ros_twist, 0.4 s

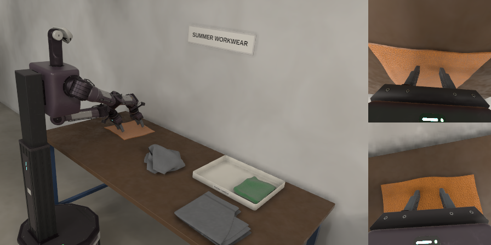R 702 26 828, 43 -4 -90, -8 -100 0, 50. L 527 42 827, 44 -3 -90, 8 100 0, 50. Base. Camera -769 -1724 1757, 70 62 -36, 68 -73 8

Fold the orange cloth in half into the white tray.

right_twist: {linear: {x: 0.000, y: -0.001, z: -0.008}, angular: {x: 0.00, y: 0.00, z: 0.00}}
right_gripper: {position: 0.050}
left_twist: {linear: {x: 0.000, y: 0.001, z: -0.007}, angular: {x: 0.00, y: 0.00, z: 0.00}}
left_gripper: {position: 0.050}
cmd_vel: {linear: {x: 0.000, y: 0.000}, angular: {z: 0.000}}
